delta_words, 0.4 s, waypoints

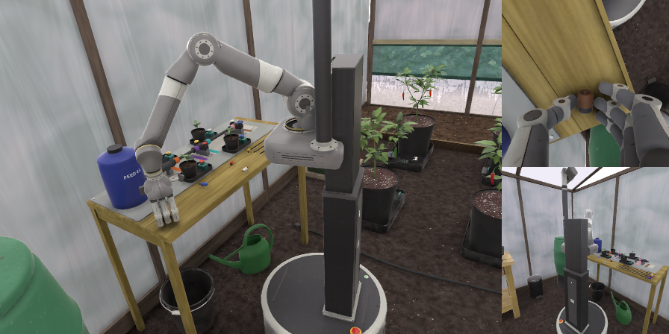R -416 776 1127, 0 100 0, 41 0 -91, 29, tips 0 -26 177, 30 32 178, 0 26 177, -30 32 178. Base. Camera 794, -5 47 88, 99 11 0

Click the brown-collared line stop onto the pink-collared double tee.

R tipaway 0 close 21t500519497i500501501m500486495r500500500 B500500500
